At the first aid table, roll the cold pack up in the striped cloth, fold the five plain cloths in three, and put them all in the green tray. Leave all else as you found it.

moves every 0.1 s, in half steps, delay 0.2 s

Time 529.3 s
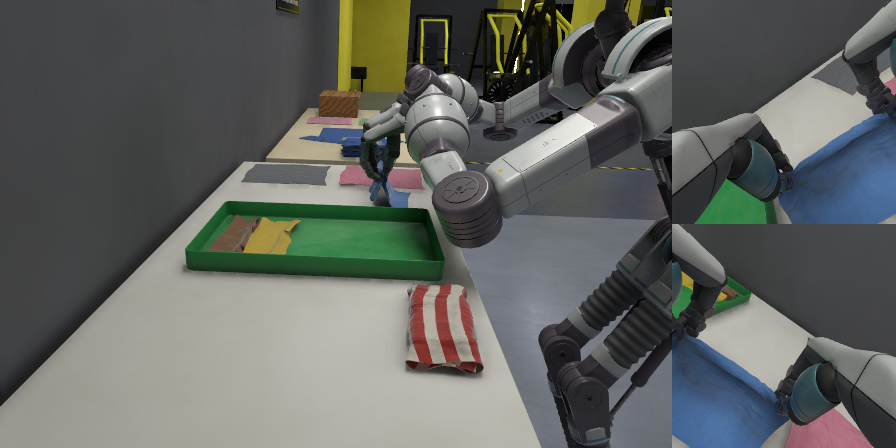C518 R537583674499600500400499504000t521547653i530561654m506561653e643566748 L533584624499600500599501489000t521454653i529435655m506438653e563572514

R514426493 L514422493e459390482
R505428487 L507426489e465388472
R494430480 L496430481e476386464
R483434465 L486432464e487386448
R477436450 L477436450e500388430
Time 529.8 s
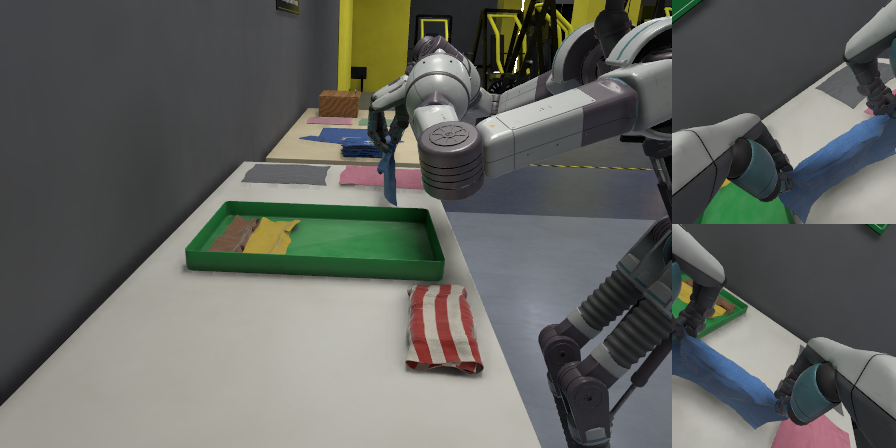C518 R540562672499600500400499504000t521547653i530561654m506561653e634561747 L536563621499600500599501489000t521454653i529435655m506438653e554544509

R474450436e407486458 L473448438e512398421
R470462434e419468469 L472462436e522426421
R471480438e431474468 L470480436e527466428
R471492438e439476470 L469492438e529494435
R467500437e443476471 L467500437e531504437
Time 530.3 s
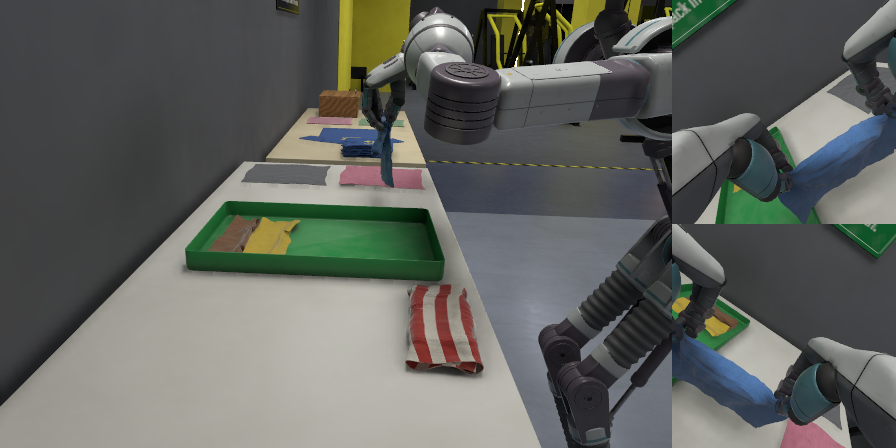C518 R534550658500600500400500504000t521547653i530561654m506561653e613557738 L530551608500600500599500489000t521454653i529435655m506438653e556523490

R464500434e441482462 L464498434
R462500432e438498449 L462498432
R461500429e441488454 L461500429
R461500428e444472458 L461500429
R461496428e445476455 L461498428
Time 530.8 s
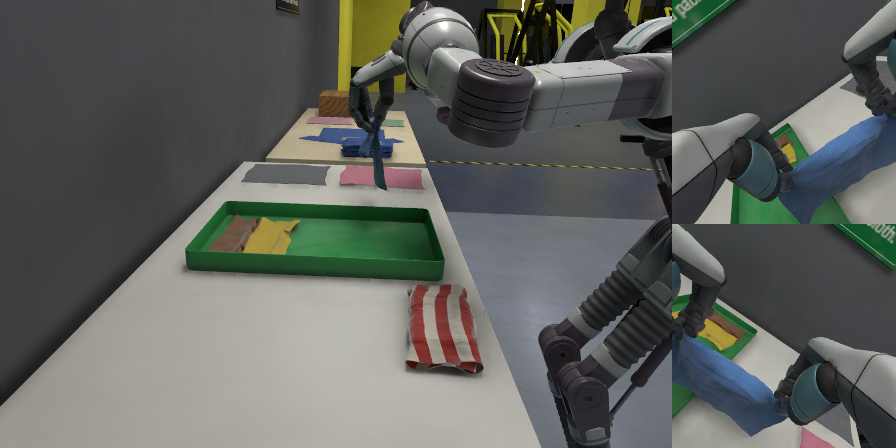C518 R523550640500600500400500504000t521547653i530561654m506561653e597553727 L520551589500600500599500489000t521454653i529435655m506438653e565523475

R463498428e445492444 L463498428
R465500428e448500439 L463500428e538518451
R465500428e451498437 L463500428
R467500429e455498438 L466502426
R471502430e459498439 L471502430
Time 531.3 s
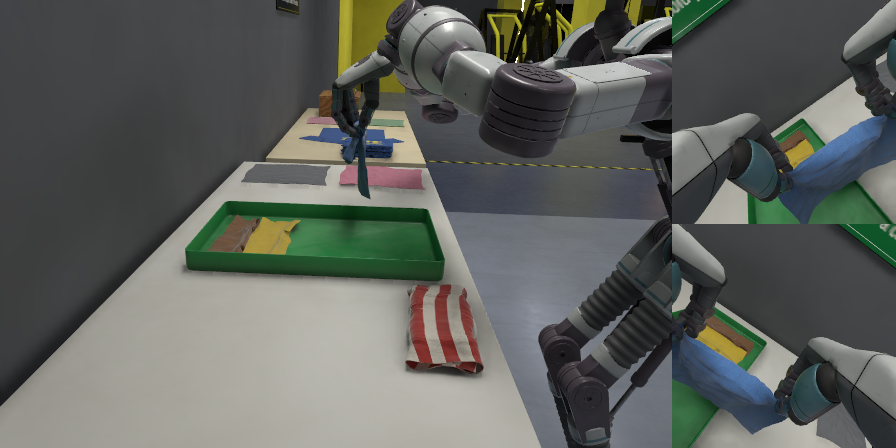C518 R514549621500600500400500504000t521547653i530561654m506561653e583549713 L510550571500600500599500489000t521454653i529435655m506438653e574526462

R473504430e462498442 L475502431
R475512431 L475510431
R477522431 L477522431
R477526429 L477528431
R479532432 L479532432
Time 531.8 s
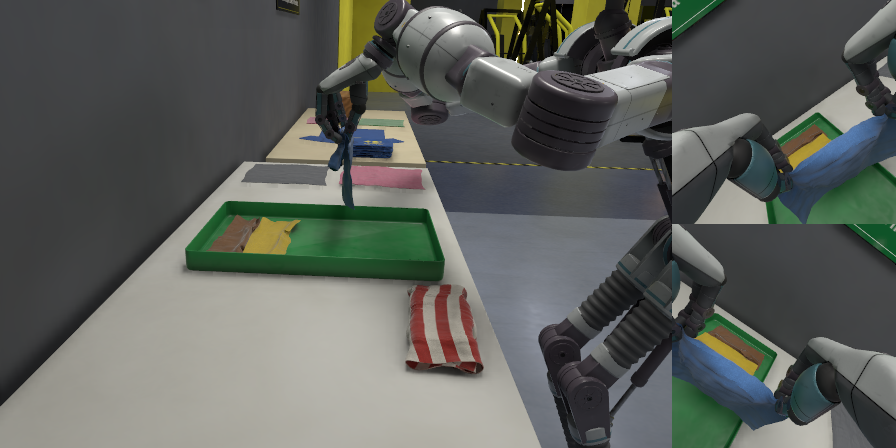C518 R506552603500600500400500504000t521547653i530561654m506561653e573549697 L503553553500600500599500489000t521454653i529435655m506438653e584527451

R483532439 L481532438
R485530447e486508462 L485530447
R491524459 L489522460
R492516473 L492516472500500502500
R497508485 L497508487
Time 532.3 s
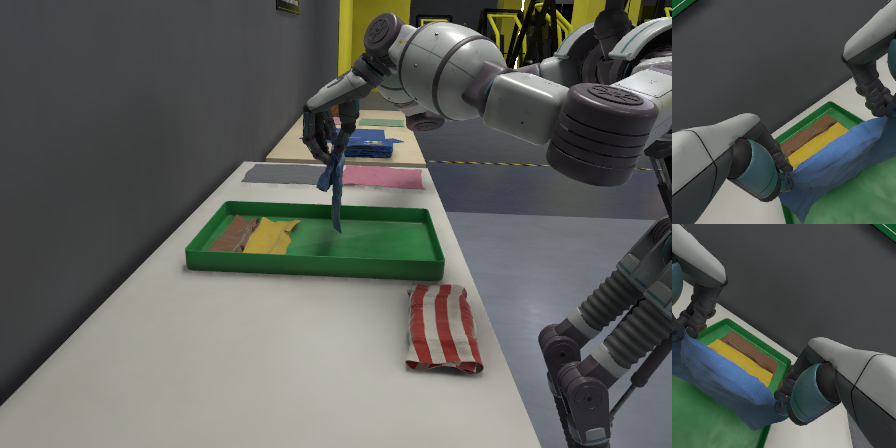C518 R502559589500600500400500504000t521547653i530561654m506561653e568552685 L499560538500600500599500489000t521454653i529435655m506438653e593529444

hold
hold
hold
hold
hold
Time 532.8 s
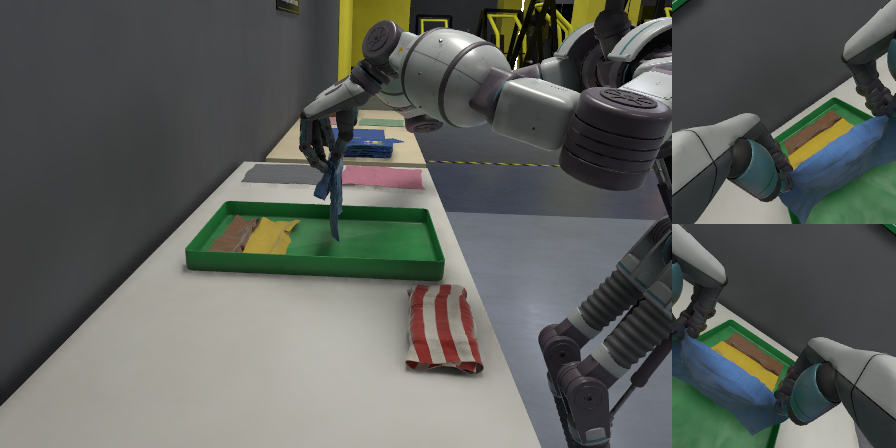C518 R501561586500600500400500504000t521547653i530561654m506561653e568552683 L498562536499600500599501489000t521454653i529435655m506438653e594530443

hold
hold
hold
hold
R500506502 L500504502
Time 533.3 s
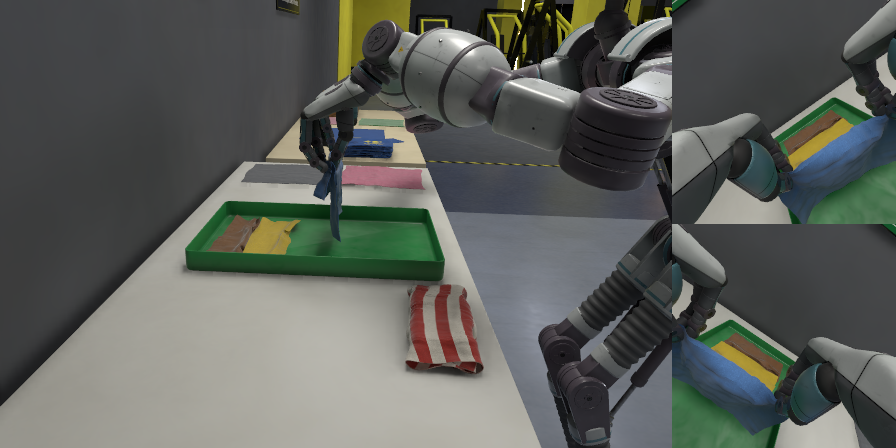C518 R501561586500600500400500504000t521547653i530561654m506561653e568552683 L498562536499600500599501489000t521454653i529435655m506438653e594530443

R500512502 L500510502500500498500e500496500
R499520504 L499520504
R499524506 L499524504
R499530506 L499532504
R497532503500498500500 L497532503
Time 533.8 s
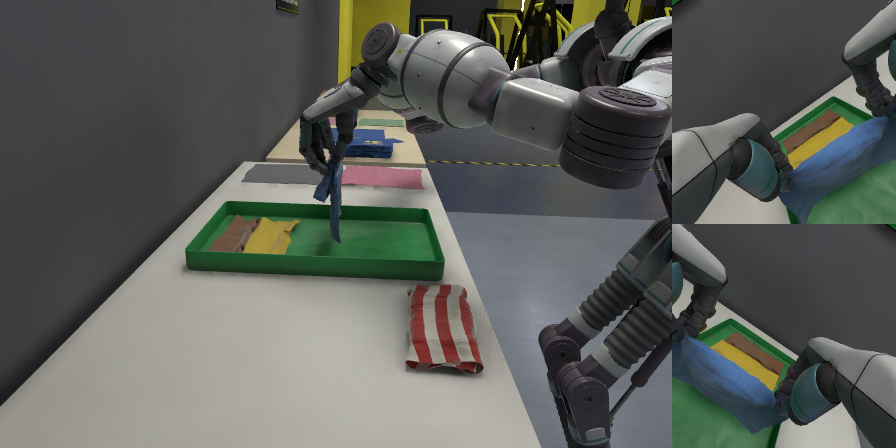C518 R501563587500600500400500504000t521547653i530561654m506561653e569554685 L498564536500600500599500489000t521454653i529435655m506438653e594530443

R496534501 L495534503
R491534502 L491534502
R485532503 L485532501
R481530502 L481530502
R479530501 L479528501
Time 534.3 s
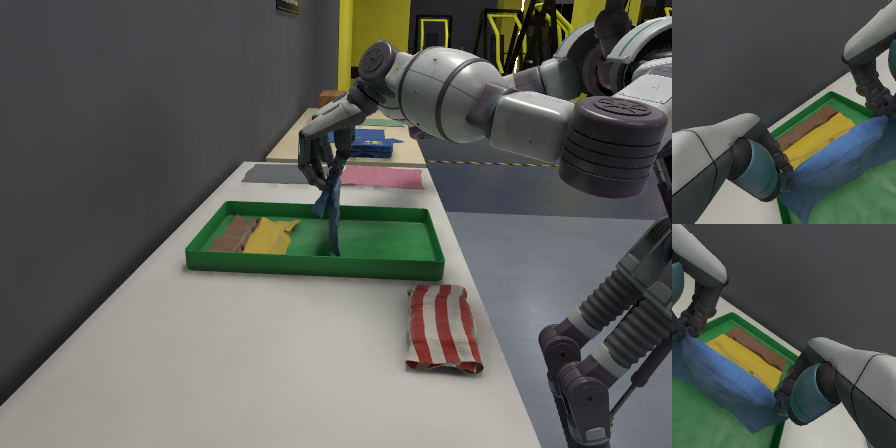C518 R499572588500600500400500503000t521547653i530561654m506561653e571558686 L496573537500600500599500489000t521454653i529435655m506438653e594534444

R477528501e502504500 L477528503
R475526500 L475526500
R475524502 L473526500
R475526500 L473524502e488504509
R475526500 L475526502
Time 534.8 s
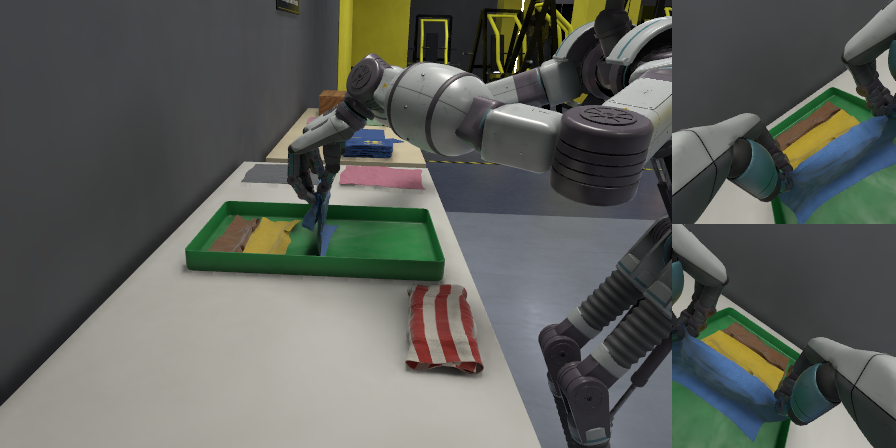C518 R494579588500600500400500504000t521547653i530561654m506561653e571560685 L491580538500600500599500489000t521454653i529435655m506438653e591537447

R473524500 L475524502
R475524502 L475524500
R477524501 L477522501
R481520502 L482520500
R485514501 L485516501
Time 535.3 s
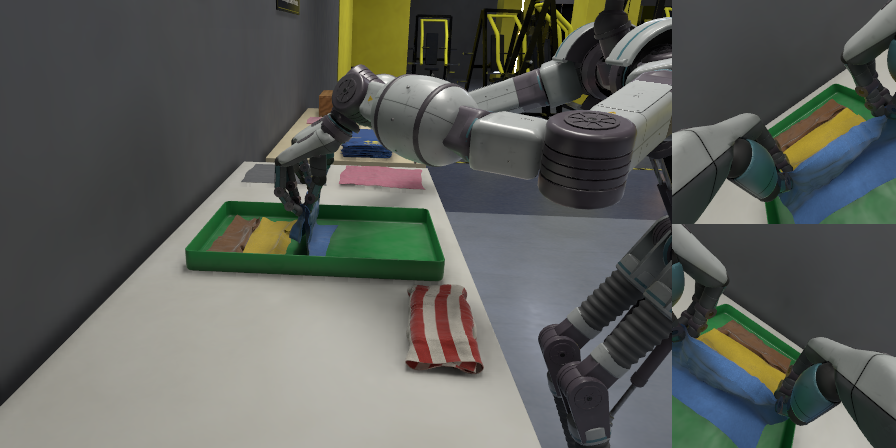C518 R487586589500600500400500503000t521547653i530561654m506561653e571563683 L483587538500600500599500489000t521454653i529435655m506438653e588539450

R491510502 L490512500
R496506501
hold
hold
L500500500
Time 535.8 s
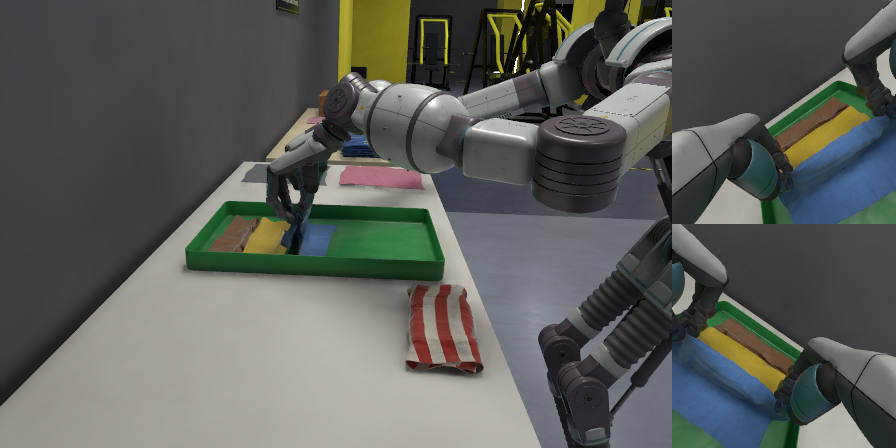C518 R485589589500600500400500503000t521547653i530561654m506561653e571563683 L481590538500600500599500489000t521454653i529435655m506438653e587540451

hold
hold
hold
R496502499 L494504501
R492504500 L487510501
R488506499 L483516502
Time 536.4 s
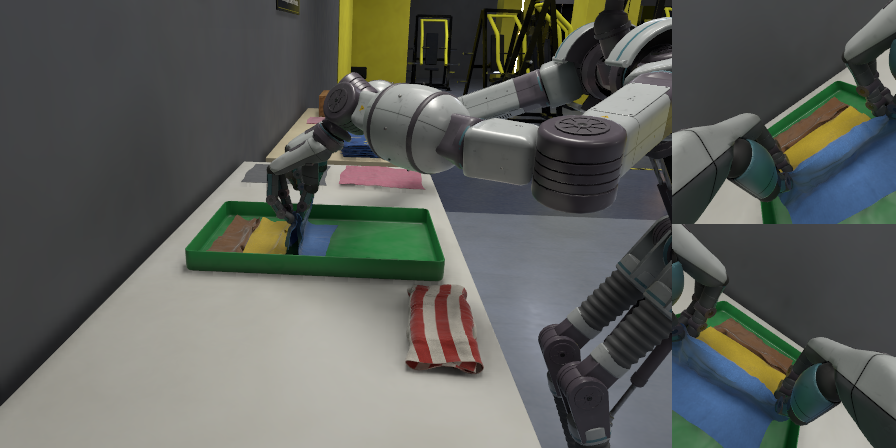C518 R484589589500600500400500504000t521547653i530561654m506561653e571563682 L481590538500600500599500489000t521454653i529435655m506438653e587540451

R488508499e498494498 L481520502
R492508500 L485518501
R498508502500502502500 L492516500502500502500
R510510500499502506500 L506512499501500506500
R519506496500500510500 L519508498501500513500
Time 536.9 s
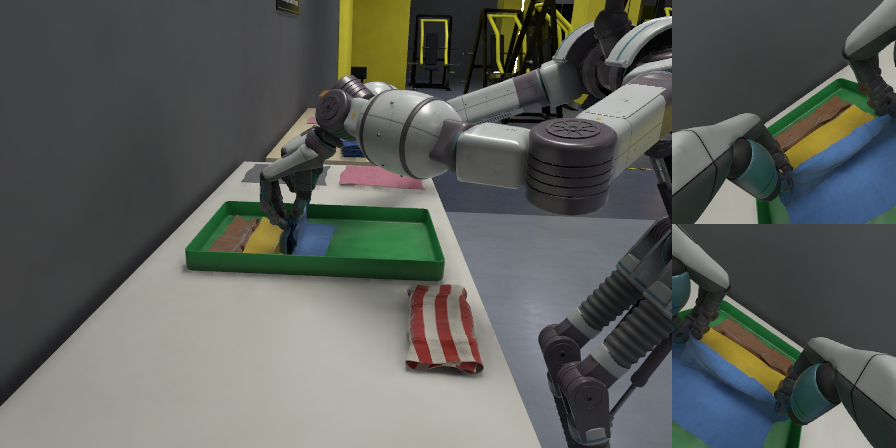C518 R482590589500600500400500504000t521547653i530561654m506561653e571563682 L477594538500600500599500489000t521454653i529435655m506438653e586542453

R528506496501500513500 L526506496501500515500
R530508497501500513500 L525508498501500513500
R527514498499500512500 L523510497501500513500
R525516498499500512500 L523514499501500513500
R525518498501500513500 L523516497501500513500
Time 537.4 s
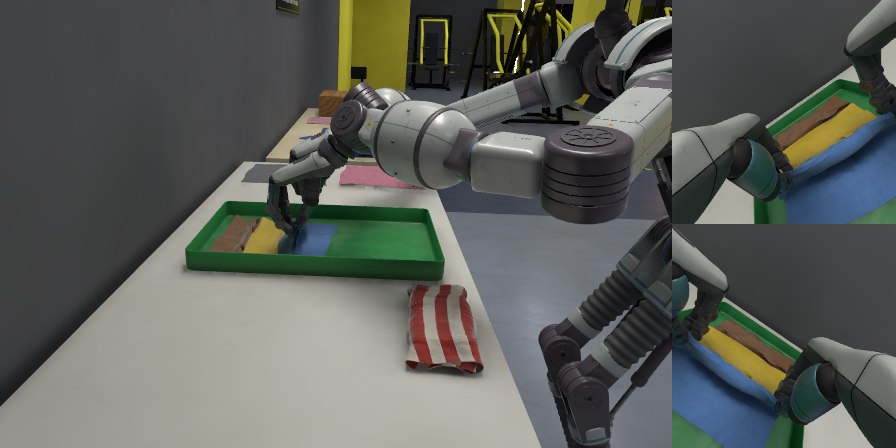C518 R488593588489599500401489504000t521547653i530561654m506561653e575568686 L482596538489599501599511489000t521454653i529435655m506438654e592544448

R527518498501500515500e514516518 L523516499503500513500
R527520498501500513500 L521516499501500513500e524504483
R525520498499500512500i499488495 L521518499501500513500
R523520499499500512500 L518516500501500513500
R525528500501500513500 L521524499501500513500m500505498
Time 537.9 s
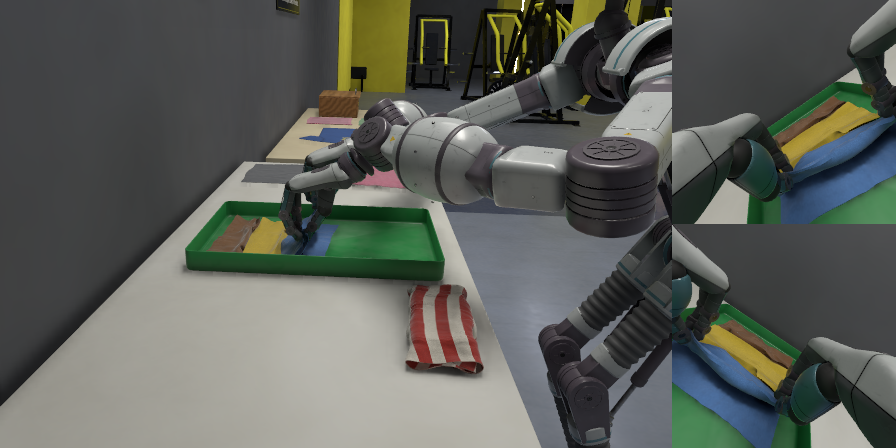C518 R494597588477597501403477504000t521547653i530561654m506561653e580572690 L487600538477597502597523489000t521454653i529435655m506438654e599546443

R523526499501500513500 L517520498501500513500
R521526499501500513500 L515520497501500513500
R516524500499500512500 L513518499502500511500
R511520498500500510500 L511516498502500511500
R508516500501500506500 L508512500
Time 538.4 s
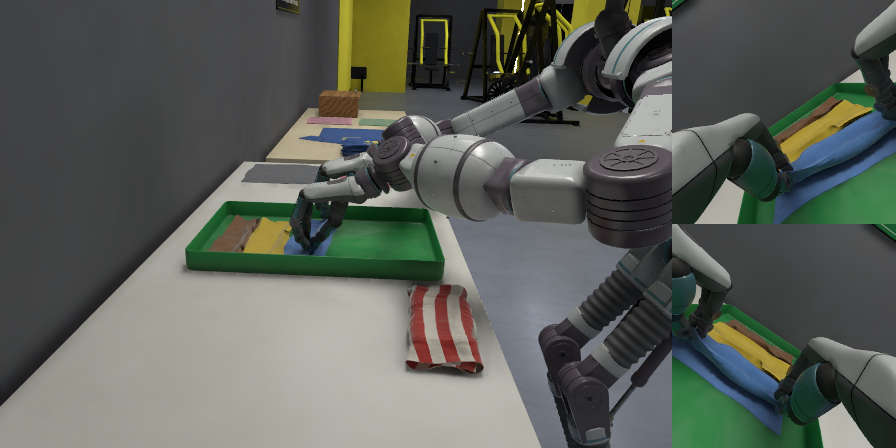C518 R499604587466594501406466504000t521547653i530562655m506561653e585578693 L491605537467594504594533489000t521454653i529435655m506438654e605550441

R505510497501500504500 L506510501501500506500
R502504498
R502502500500500502500
hold
R500502500
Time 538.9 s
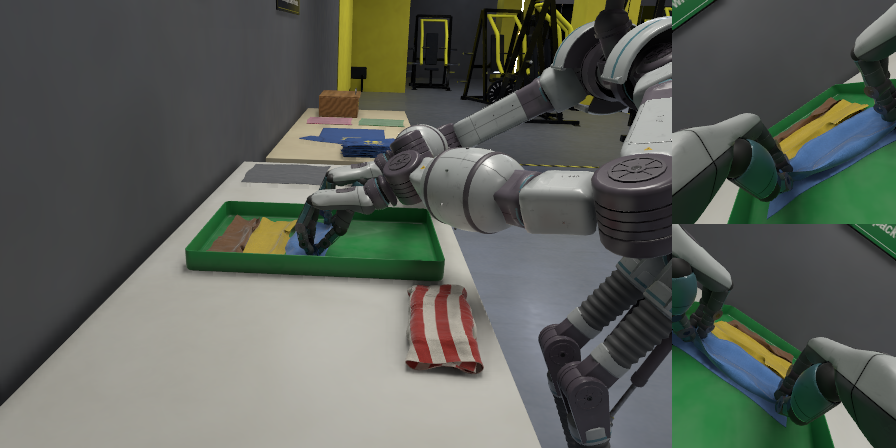C518 R500606587463593501407463504000t521547653i530561655m506561653e587580693 L492607537463593504592537490000t521454653i529435655m506438654e607552440

hold
R502500498t502515495i500491496m500499499 L502500498t502484495i500512496m500502499
R504498499t501503498i500504500m499508501 L507498497t501496498i501499499m500492500
R506496499t501490500i500516501m499517501 L509496498t501509500i501494498m500483501
R506496499t501486500i500519500m500514500e497494503 L510496500t501512500i500483500m500486500
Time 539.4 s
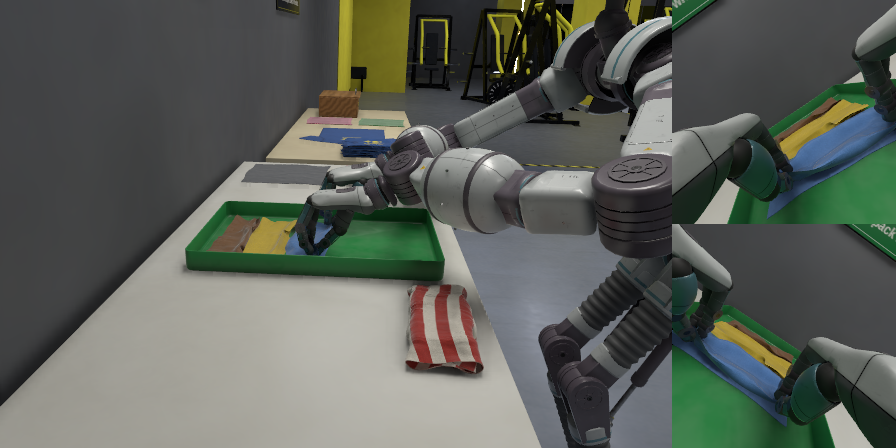C518 R500606587463593501407463504000t521547653i530562655m506562653e587581693 L492607537463593504592537490000t521454653i529435655m506438654e607552440

R508498500t501486501m500513500 L510498500t501513500i500481499m500487500
R506498499t500493500 L508498500t500507500i500487500m500493500
R508498500t500498500 L508498500t500502500
R506496499 L510498500
R506498499 L511498498
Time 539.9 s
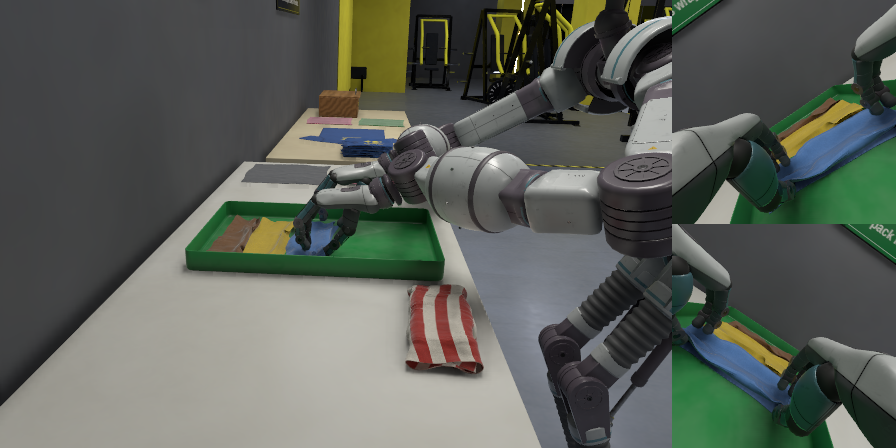C518 R502605587462593501407462504028t522534653i530582655m506582654e587580694 L495606537463593504592537490028t522467653i530418655m506418654e609551439

R506498499 L511498498
R506498499 L513498499
L513500499
R502500500 L509500498
L504500499
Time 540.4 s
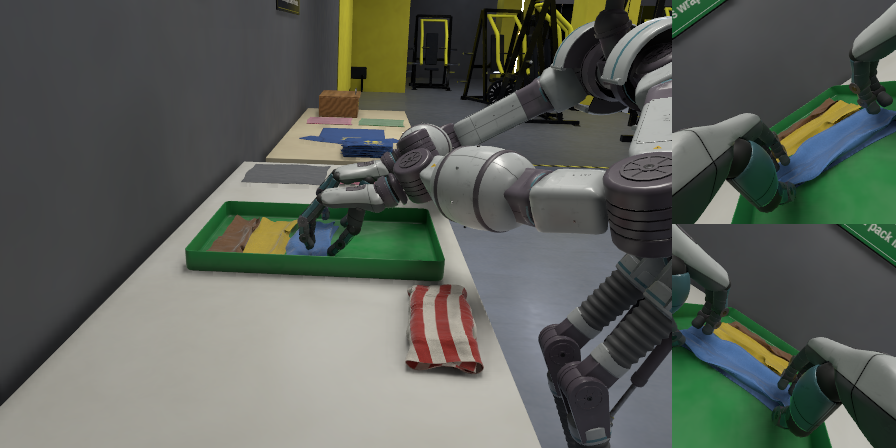C518 R504605587462593501407462504029t522533653i530582655m506582654e587580694 L498606537463593504592538490028t522466653i530418655m506418654e610551438

hold
hold
R500498500 L500498500
R504492499500500498500 L502492500500500498500
R506484499499500496500 L504484501499500494500
R508474500500500492500 L508474500500500492500e493476496
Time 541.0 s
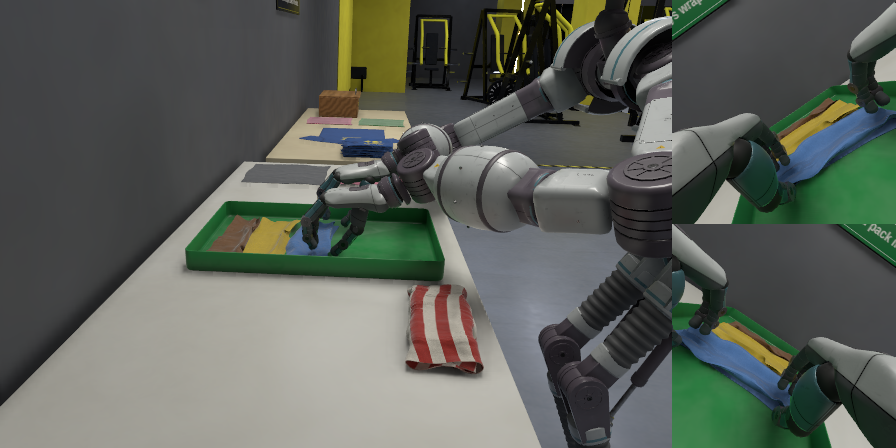C518 R504604587463593501407463504029t522533653i530582655m506582654e587580694 L499605537463593504592537490028t522466653i530418655m506418654e611550437

R508468500501500488500 L510470500498500489500
R504464499499500485500e479476493 L508466502497500485500
R502466500500500482500e477472493 L504466501498502481500
R498468502501500480500 L500466502498502481500
R498470502501500480500 L500470502498502481500
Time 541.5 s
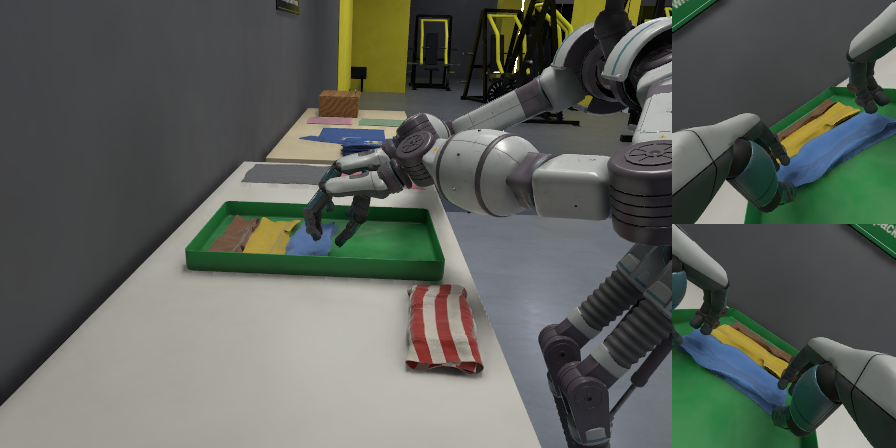C518 R506597587473596501404473504029t522533653i530582655m506582654e583576693 L501598537474596503596527489028t522466653i530418655m506418654e608545437

R499472504498502481500 L501472504497502479500
R499474506498502481500 L500474502499502479500
R497480505500500482500 L498480502498502483500
R497486503502500484500 L498486500497502485500
R498490502501500488500 L498490502499502487500
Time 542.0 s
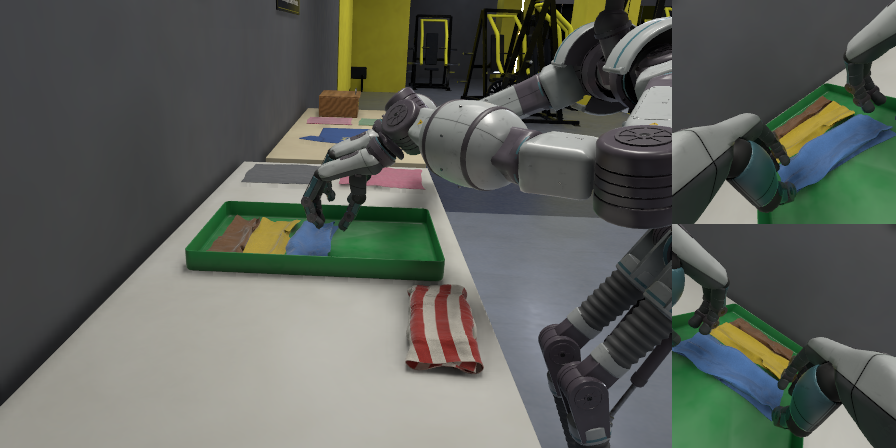C518 R507590588490600500401490505029t522534653i530582655m506582654e579571690 L502591537490600501599510487028t522466653i530418655m506418654e603540439

R498496502500500492500 L500494502500500492500
R500498502 L500498502499500496500
hold
hold
L500500498
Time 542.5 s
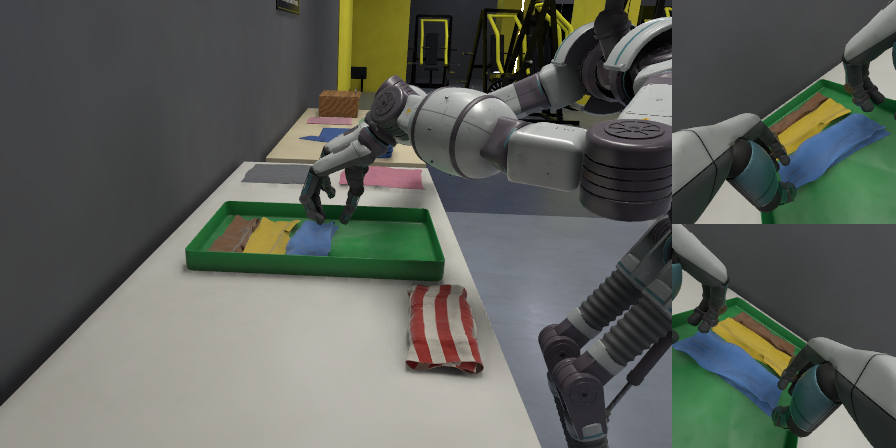C518 R507589588497600500400497505029t522534653i530582655m506582654e577570689 L502590537497600500599503486028t522466653i530418655m506418654e600540441

hold
hold
B500499500
B500495500
B500488500
